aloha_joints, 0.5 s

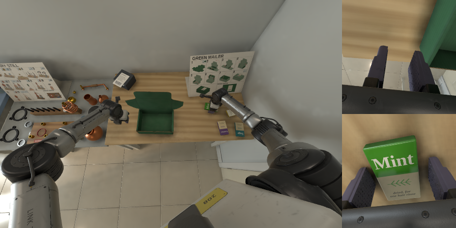R joints 3 39 -14 72 42 -71 -46, 384 -493 794, 0 0 -100, 70 -71 0, 80. L joints 75 13 -118 65 89 -55 22, 570 91 919, 0 0 -100, -55 -83 0, 34. Torso joints 612. Base. Head -31 69. Camera 208 -29 1655, 31 -19 -93, -52 -85 0
[1.302, 0.231, -2.061, 1.126, 1.558, -0.967, 0.377, 0.36, 0.052, 0.684, -0.236, 1.256, 0.727, -1.235, -0.807, 0.85, 0.612, 0.000, 0.000, 0.000, -0.548, 1.201]

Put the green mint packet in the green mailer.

[1.302, 0.231, -2.061, 1.126, 1.558, -0.967, 0.377, 0.36, 0.051, 0.684, -0.236, 1.257, 0.727, -1.235, -0.807, 0.79, 0.612, 0.000, 0.000, 0.000, -0.548, 1.201]
